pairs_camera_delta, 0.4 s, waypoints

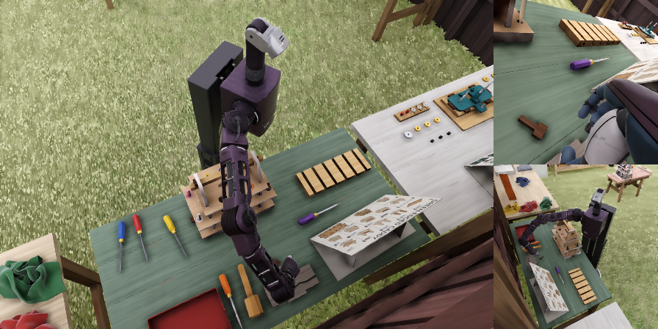R 132 388 1172, -15 40 90, 60 -69 40, 23, tips 13 15 90, 13 64 91, 5 36 62, -8 34 56, -18 33 50. Base. Camera 1300, 1 -50 -87

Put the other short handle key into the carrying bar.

position x=-1 y=+20 z=+34 grip=-1 thumb thumb_x=+0 thumb_y=+0 thumb_z=+0 index index_x=+0 index_y=+0 index_z=+0 middle middle_x=+0 middle_y=+0 middle_z=-1 ring ring_x=+0 ring_y=+0 ring_z=-1 little little_x=+0 little_y=+0 little_z=+0 | base forward=+0 left=+0 turn_left=+0.0
